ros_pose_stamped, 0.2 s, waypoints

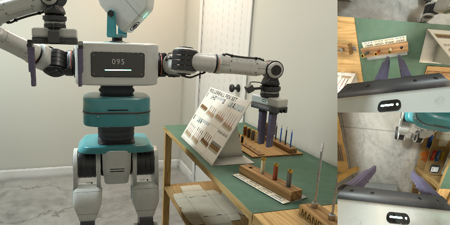R 350 -200 351, 0 0 -100, 0 100 0, 128. L 396 507 148, 0 0 -100, -96 -28 0, 29. Base. Camera 1437 -66 486, -96 20 -21, 20 98 3
right_pose: {position: {x: 0.3498, y: -0.2003, z: 0.3507}, orientation: {x: 0.000, y: -1.000, z: -0.001, w: 0.000}}
right_gripper: {position: 0.1280}
left_pose: {position: {x: 0.3963, y: 0.5075, z: 0.1479}, orientation: {x: -0.800, y: 0.600, z: 0.000, w: 0.003}}
left_gripper: {position: 0.0295}
base: {forward: 0.0000, left: 0.0000, turn_left: 0.000}

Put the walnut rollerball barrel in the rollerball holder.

right_pose: {position: {x: 0.3497, y: -0.2000, z: 0.3506}, orientation: {x: 0.000, y: -1.000, z: 0.000, w: 0.000}}
left_pose: {position: {x: 0.3530, y: 0.5324, z: 0.1659}, orientation: {x: -0.792, y: 0.610, z: -0.001, w: -0.002}}
base: {forward: 0.0002, left: 0.0000, turn_left: 0.000}
